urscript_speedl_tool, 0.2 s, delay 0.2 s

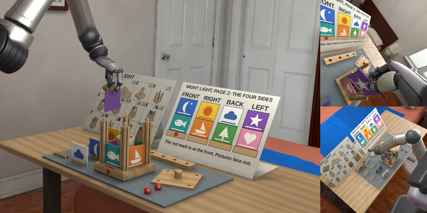R -148 252 1520, 0 100 1, 87 0 -49, 0, tips 13 32 105, 20 45 106, 5 45 105, -8 36 48. Base. Camera 526, 1 20 98, 100 -4 0

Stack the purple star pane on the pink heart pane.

speedl(in_tool([-0.001, 0.001, 0.057, 0.00, 0.00, 0.00]), a=5)
rq_move(255)
set_thumb([0.000, 0.000, 0.000])
set_index([0.000, 0.000, 0.000])
set_middle([0.000, 0.000, 0.000])
set_ring([0.000, 0.000, 0.000])
set_base([0.000, 0.000, 0.00])
